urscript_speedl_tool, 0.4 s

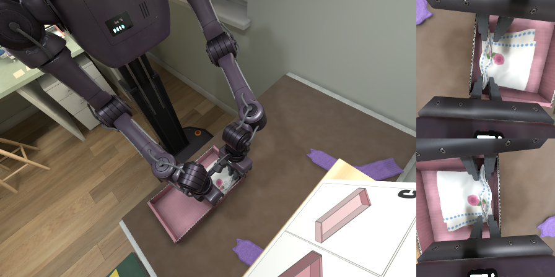R -74 684 197, 17 98 7, 68 -7 -73, 13. L -1 685 265, -8 98 -17, -69 7 72, 13. Base. Camera 736, -12 84 53, 99 14 0

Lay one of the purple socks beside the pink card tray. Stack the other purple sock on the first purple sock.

speedl(in_tool([0.011, 0.014, -0.072, -0.01, 0.01, 0.04]), a=5) # right
rq_move(216) # right
speedl(in_tool([0.011, -0.015, -0.075, 0.01, 0.00, -0.07]), a=5) # left
rq_move(217) # left
set_base([0.000, 0.000, 0.000])
